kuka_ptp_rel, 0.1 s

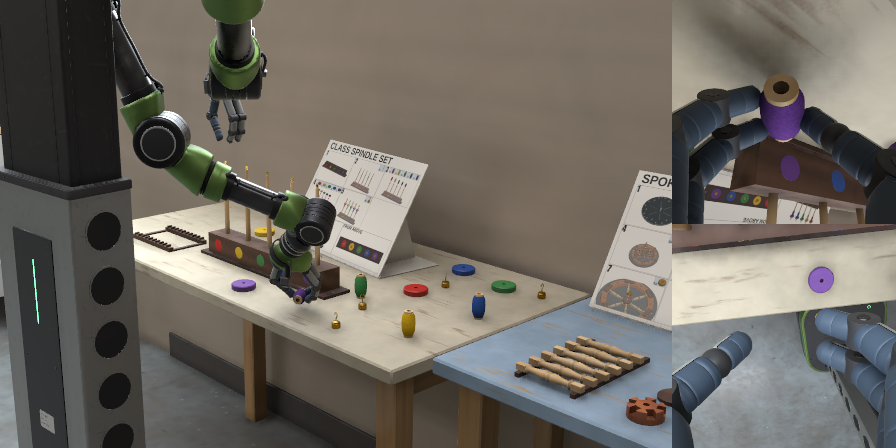R joints -49 48 55 20 -73 143, 515 324 347, 1 -8 -100, -9 -99 7, 41, tips 0 -30 146, 12 28 147, -12 29 147. L joints -46 16 51 -33 -103 -1, 452 20 42, 43 24 -87, -48 87 0, 21, tips 0 18 144, 12 -22 146, -12 -17 146. Torso joints 773. Base. Camera -931 -1408 740, 70 66 -26, 69 -73 0

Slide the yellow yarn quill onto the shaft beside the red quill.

R: GRIP(40.8)
L: PTP_REL {A1 0.00, A2 0.03, A3 -0.06, A4 0.00, A5 0.02, A6 0.01}
L: GRIP(5.7)
L: SET_thumb({thumb_x 0.0, thumb_y -1.2, thumb_z -0.7})
